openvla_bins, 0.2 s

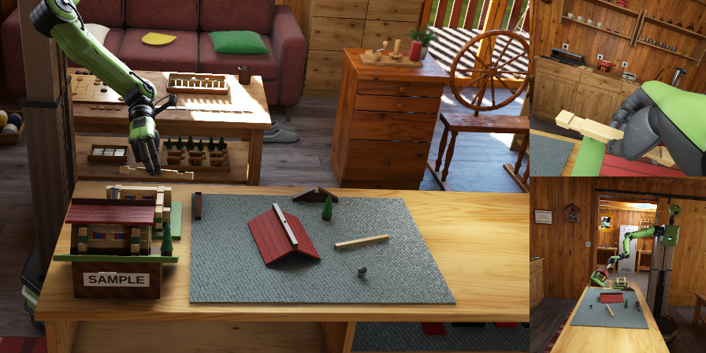R -267 -18 1609, 25 97 7, -7 9 -99, 13, tips 14 32 124, 23 60 126, 6 60 125, -10 43 56. Base. Camera 1036, 8 -87 -49

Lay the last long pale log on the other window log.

107 135 166 149 110 131 0 128 128 128 128 128 128 128 128 128 128 128 128 128 128 128
